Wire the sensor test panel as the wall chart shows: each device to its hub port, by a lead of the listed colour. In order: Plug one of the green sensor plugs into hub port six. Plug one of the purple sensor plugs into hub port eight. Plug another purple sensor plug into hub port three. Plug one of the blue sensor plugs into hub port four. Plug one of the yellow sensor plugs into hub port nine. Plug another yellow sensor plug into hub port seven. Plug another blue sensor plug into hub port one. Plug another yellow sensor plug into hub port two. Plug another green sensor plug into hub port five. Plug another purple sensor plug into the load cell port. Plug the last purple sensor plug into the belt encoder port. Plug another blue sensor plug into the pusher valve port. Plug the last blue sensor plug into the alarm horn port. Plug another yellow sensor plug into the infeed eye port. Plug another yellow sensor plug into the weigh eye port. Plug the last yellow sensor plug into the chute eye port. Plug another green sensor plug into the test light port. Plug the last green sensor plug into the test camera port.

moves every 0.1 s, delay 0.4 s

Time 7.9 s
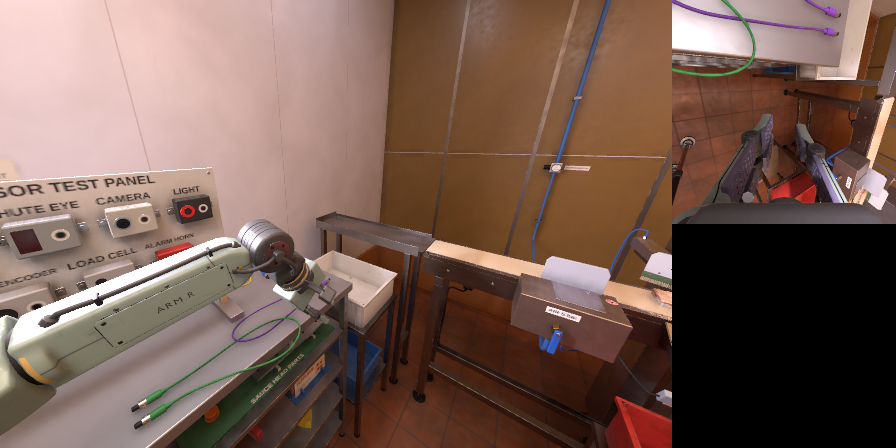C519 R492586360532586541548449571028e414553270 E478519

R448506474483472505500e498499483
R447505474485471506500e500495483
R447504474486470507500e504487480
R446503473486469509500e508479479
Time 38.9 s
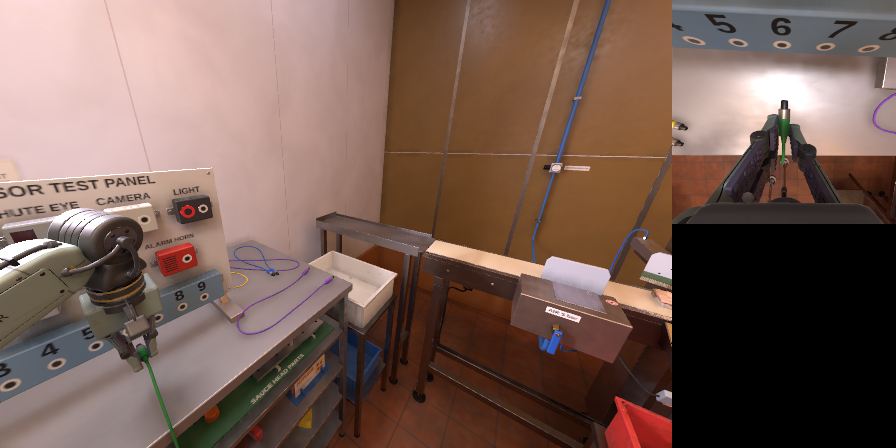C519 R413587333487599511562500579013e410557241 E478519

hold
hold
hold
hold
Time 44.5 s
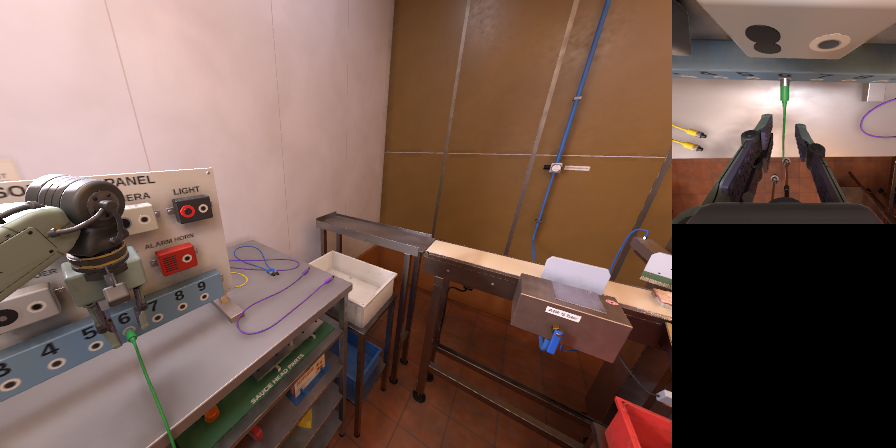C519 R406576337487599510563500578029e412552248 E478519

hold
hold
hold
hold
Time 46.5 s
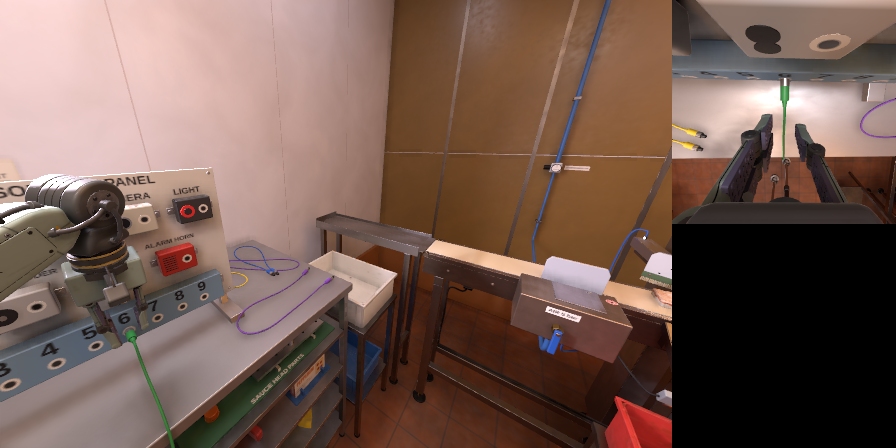C519 R406576337487599510563500578029e412552248 E478519

hold
hold
hold
hold
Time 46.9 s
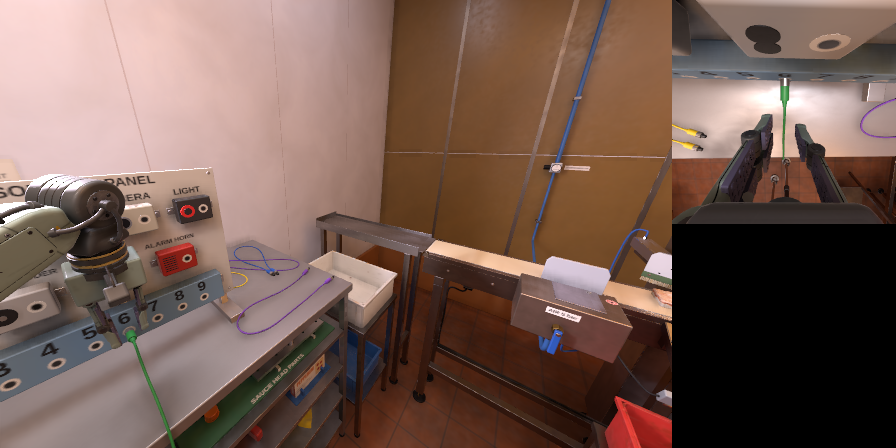C519 R406576337487599510563500578029e412552248 E478519

hold
hold
hold
hold
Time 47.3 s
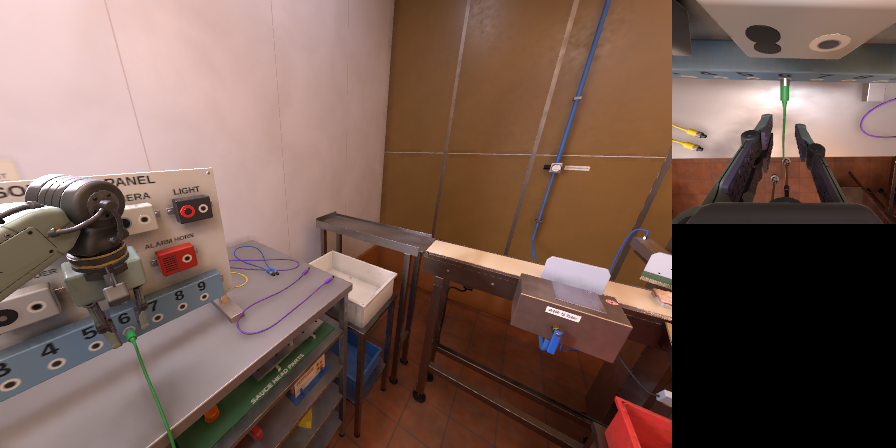C519 R406576337487599510563500578029e412552248 E478519

hold
hold
hold
hold
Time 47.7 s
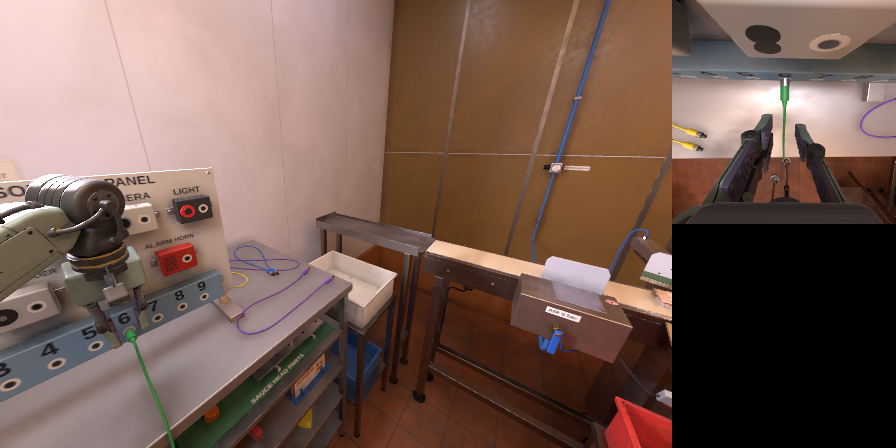C519 R406576337487599510563500578029e412552248 E478519

hold
hold
hold
hold
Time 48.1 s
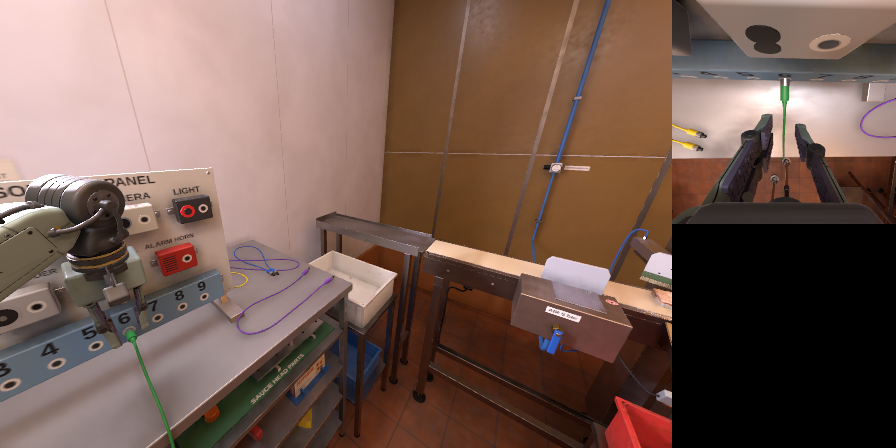C519 R406576337487599510563500578029e412552248 E478519

hold
hold
hold
hold
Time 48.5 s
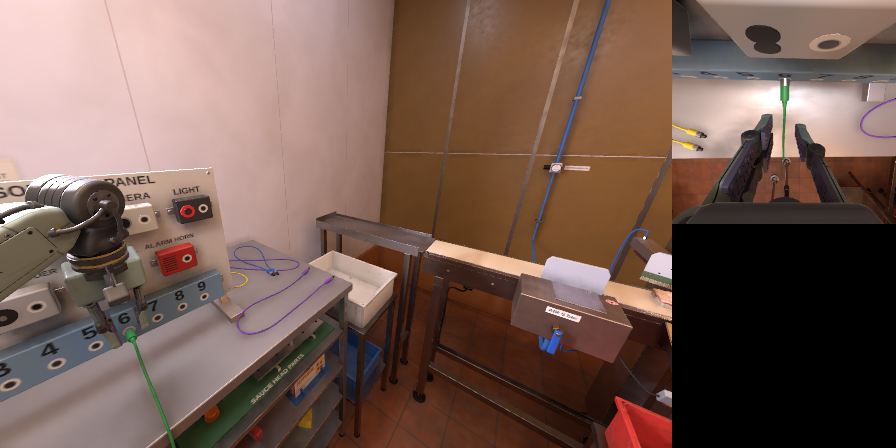C519 R406576337487599510563500578029e412552248 E478519

hold
hold
hold
hold
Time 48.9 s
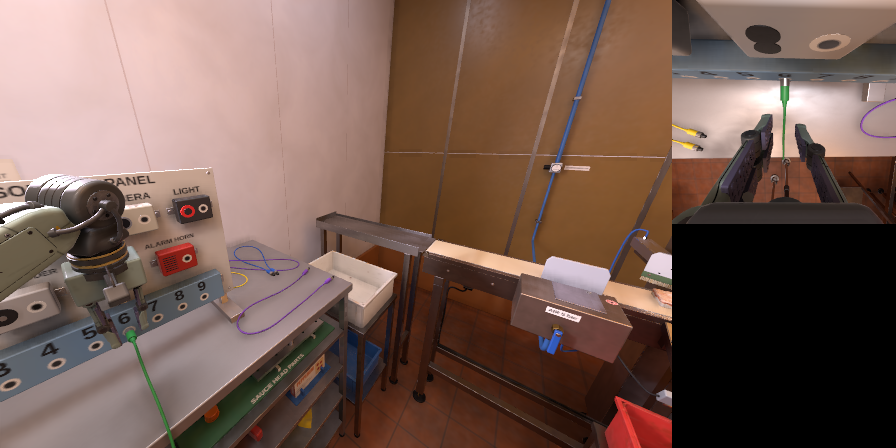C519 R406576337487599510563500578029e412552248 E478519

hold
hold
hold
hold
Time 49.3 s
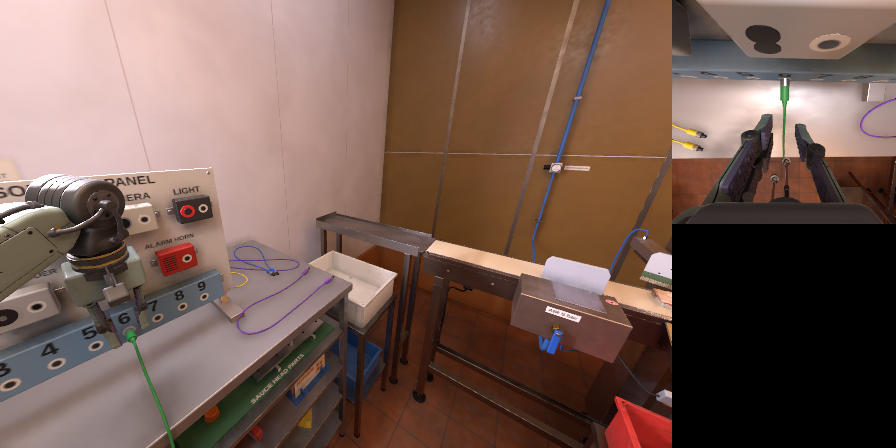C519 R406576337487599510563500578029e412552248 E478519

hold
hold
hold
R508502508500504500500
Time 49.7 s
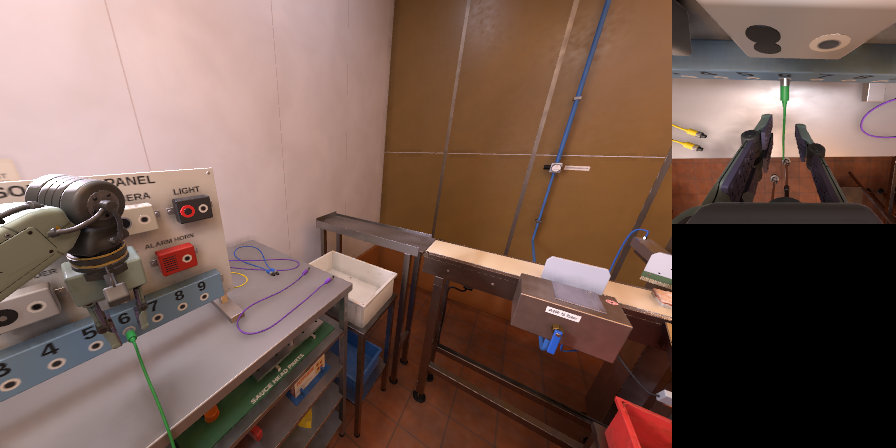C519 R406576337487599510563500578029e412552248 E478519

R518504518499509500500
R531506532499515499500e502499530
R539508541498519499500e504500539
R544509546499522499500e506501546
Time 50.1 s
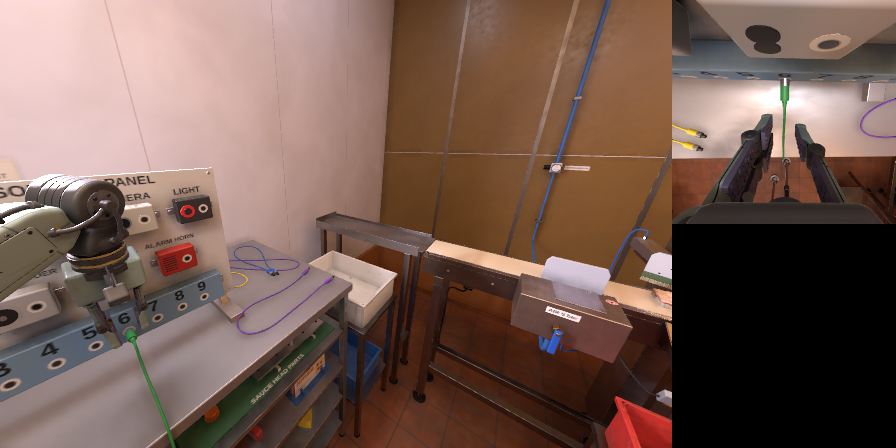C519 R407576338487599511564500576029e412552249 E478519

R544509546499522499500e509503547
R544509546500522499500e511504547
R544509546500522499500e514505547
R545510547501522500500e517505547
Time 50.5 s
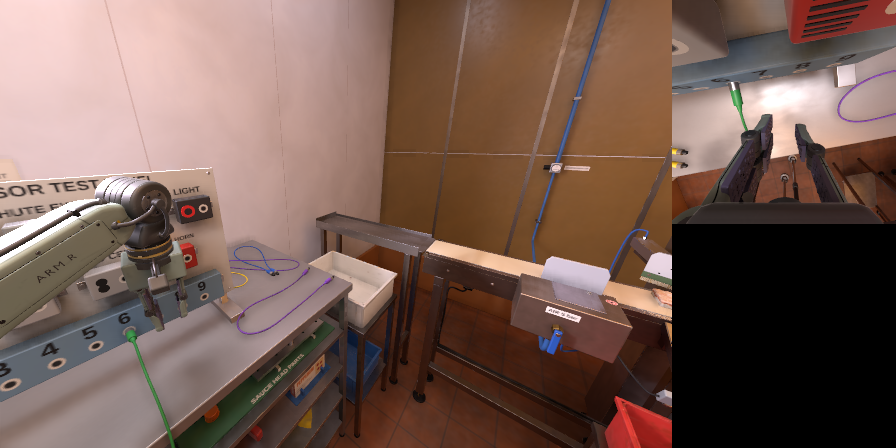C519 R421579353491599511582501558029e413552264 E478519

R545511546501522500500e520507547
R544511545501522499500e522507544
R544511545501522499500e525508543
R545511545502523500500e529508544
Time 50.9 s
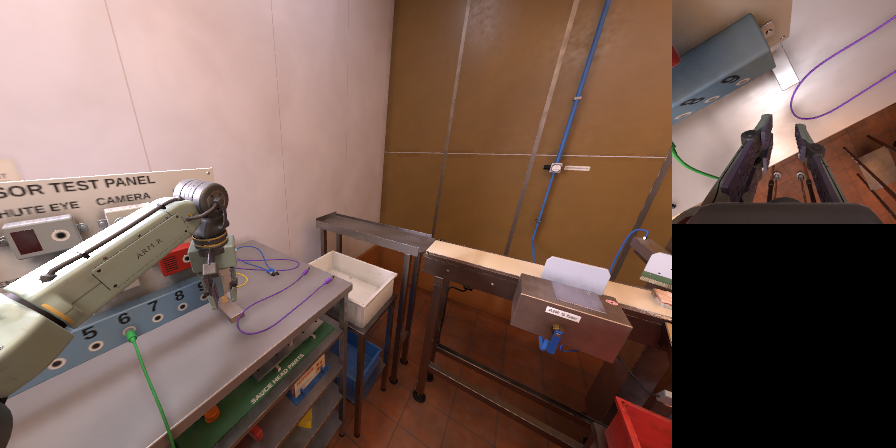C519 R437582370496599512594500533029e417553279 E478519

R545510545502523500500e532508541
R545509546503523500500e537506541
R545508545503522499500e541505539
R545506545502522500500e549505538
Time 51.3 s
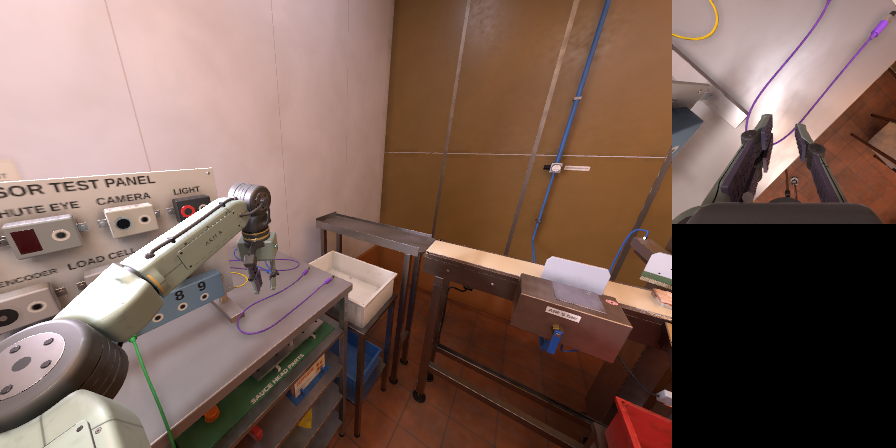C519 R456587389500599513600499502029e427556298 E478519

R544504545502522500500e556503536
R541504543502521500500
R536505539502518500500
R526507529502513500500
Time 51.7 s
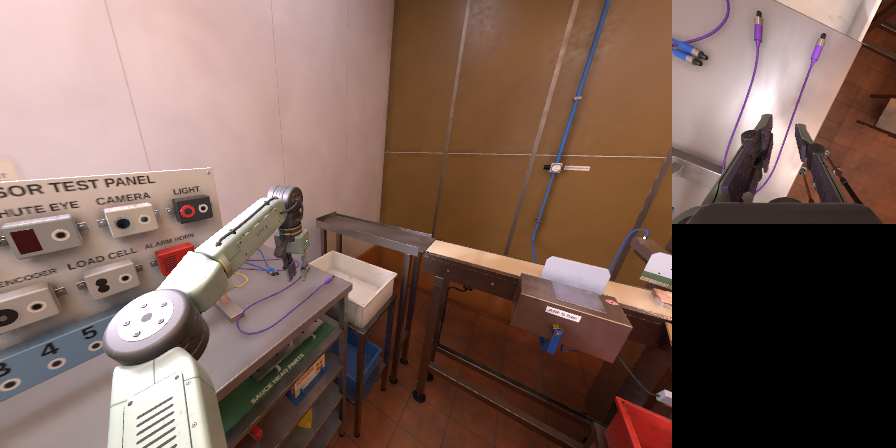C519 R477590410506599514594499466029e448559320 E478519

R515510518502508500500
R506508510502504500500
R503505506
R501502503501501501500
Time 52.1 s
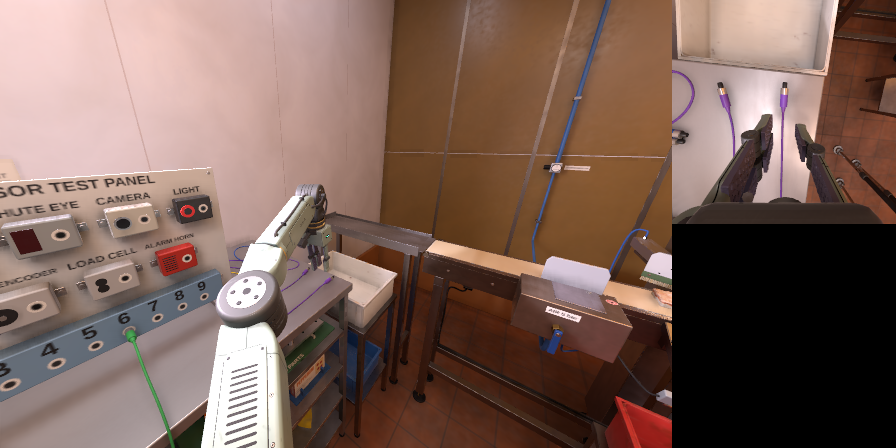C519 R491592424510599512583499444029e469560330 E478519

hold
R500500500500500500500
hold
hold
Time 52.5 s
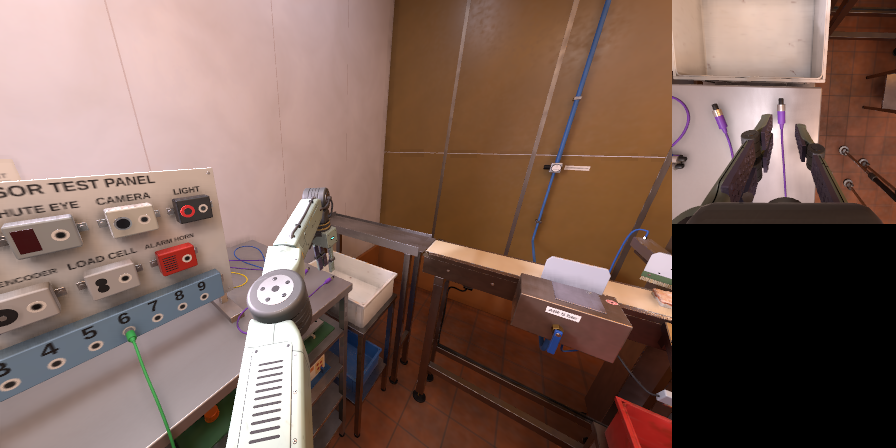C519 R494595428511599513580500439029e479561333 E478519

hold
hold
hold
hold
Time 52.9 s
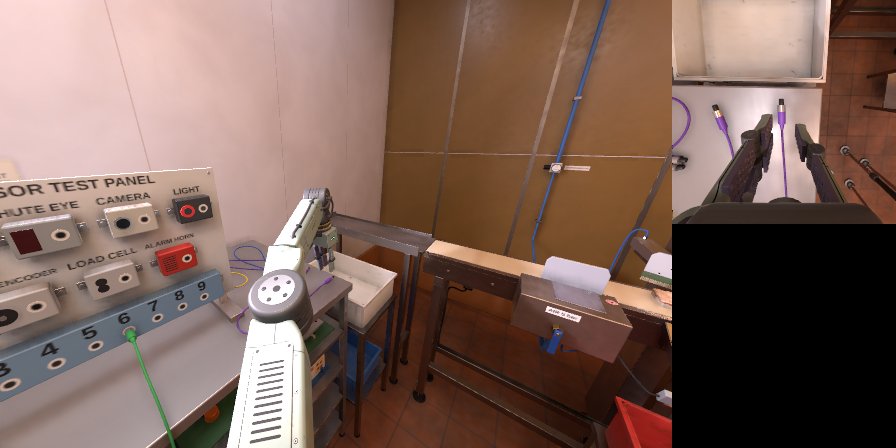C519 R494595428510599514579500439029e480561333 E478519

R500506501
R499513501500499500500
R499522502
R499526502500499500500
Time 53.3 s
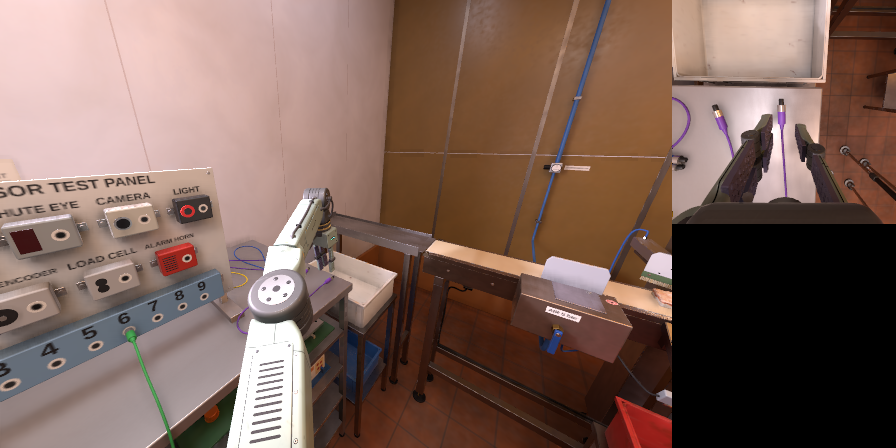C519 R494595428510599514579500439029e479561333 E478519

R500525501500499499500
R499520501
R500514501
R500509500
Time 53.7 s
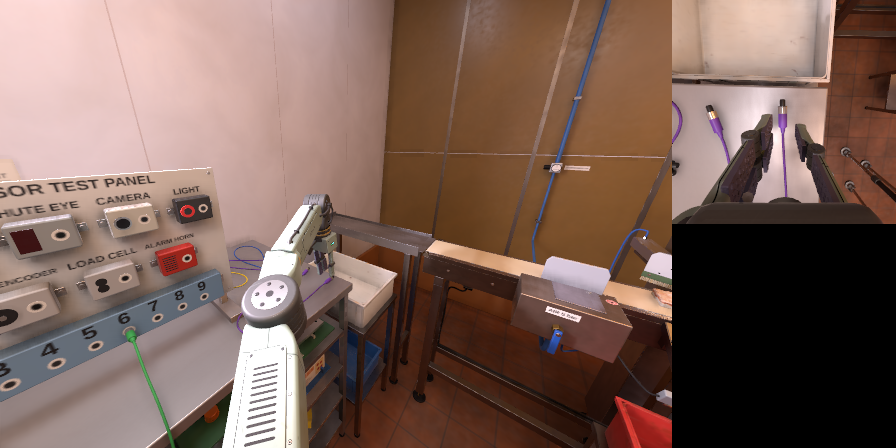C519 R494601428510599514580500440029e477564333 E478519

hold
R500501500
hold
R500501500500500500472
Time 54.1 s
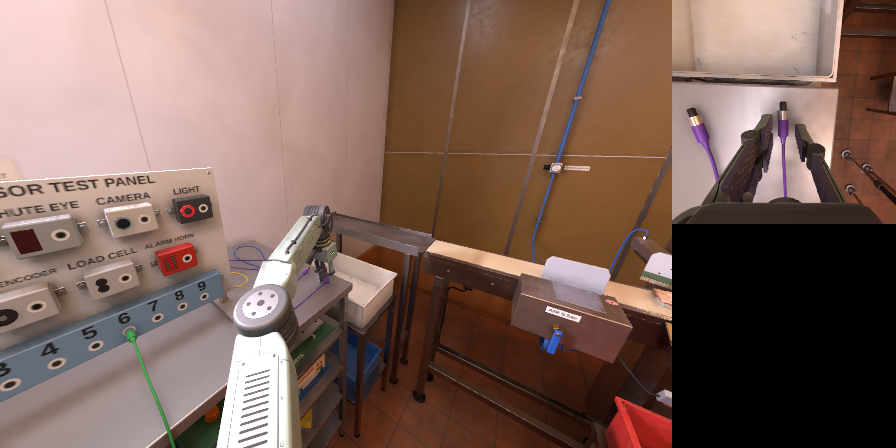C519 R494609429511598514580499440029e472569333 E478519

hold
hold
R501501500500500500500
hold
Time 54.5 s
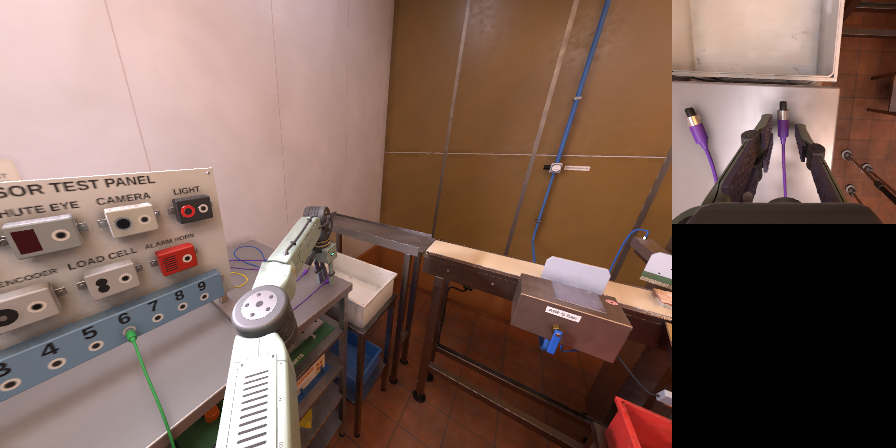C519 R494610429511598514580500441029e472570334 E478519

hold
hold
hold
R500494500
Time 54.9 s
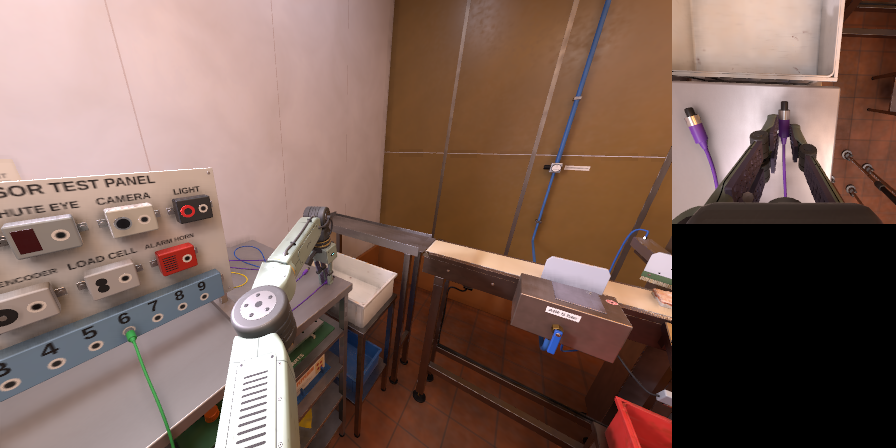C519 R494610429510598514580500441014e471570333 E478519

R500482500e508487499
R500472499
R499468499
R499476499
